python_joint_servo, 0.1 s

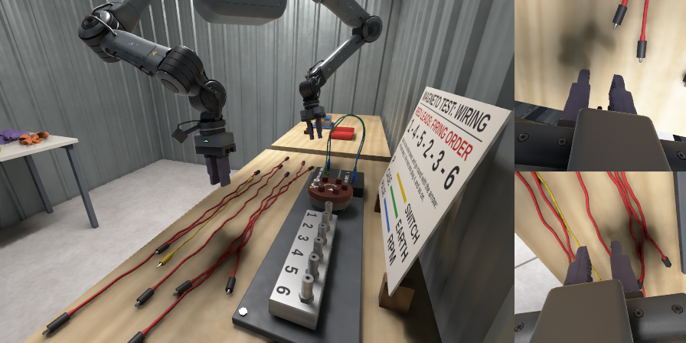R joints 25 39 -53 88 -62 -44 -13, 420 -231 136, 12 4 -99, 85 52 12, 25. L joints 17 63 -114 119 40 -53 14, 130 277 127, 32 2 -95, -76 -59 -27, 25. Torso joints 743. Base. Camera 982 -361 396, -85 36 -39, 39 92 -2
right.servo_j([0.444, 0.687, -0.924, 1.538, -1.082, -0.774, -0.229])
right.gripper.move(0.025)
left.servo_j([0.296, 1.101, -1.993, 2.076, 0.702, -0.920, 0.245])
left.gripper.move(0.025)
torso.move(0.743)
base.move(0.000, 0.000, 0.000)

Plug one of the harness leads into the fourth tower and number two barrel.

right.servo_j([0.446, 0.721, -0.984, 1.517, -0.975, -0.860, -0.325])
left.servo_j([0.271, 0.957, -1.969, 2.056, 0.657, -1.167, 0.254])
torso.move(0.742)
